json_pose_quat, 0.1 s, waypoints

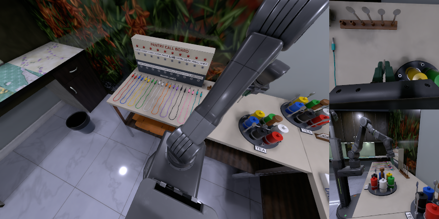R 548 -284 165, 25 3 -97, 13 -99 0, 5. Base. Camera -102 25 699, 53 21 -82, 37 -93 0
{"arm": {"position": [0.548, -0.284, 0.165], "rotation": [0.006, -0.990, -0.065, -0.126], "gripper": 0.005}, "base": [0.000, 0.000, 0.000]}

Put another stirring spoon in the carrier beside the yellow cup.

{"arm": {"position": [0.530, -0.302, 0.165], "rotation": [-0.003, -0.992, 0.014, -0.123], "gripper": 0.000}}
